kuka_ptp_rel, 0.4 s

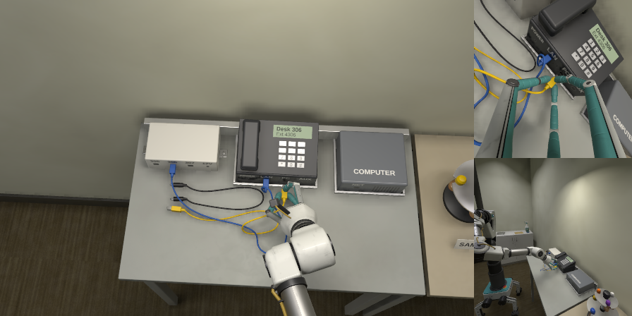R joints 41 59 -61 95 58 -34 89, 700 -331 46, 61 31 -73, 56 -82 12, 10, tips 0 -12 200, 8 5 200, -8 9 198. Torso joints 419. Base. Camera 267 -347 1248, 38 12 -92, 29 -96 -1

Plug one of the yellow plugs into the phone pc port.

PTP_REL {A1 0.01, A2 0.00, A3 0.03, A4 0.19, A5 -0.21, A6 -0.14, A7 0.26}
GRIP(0.0)
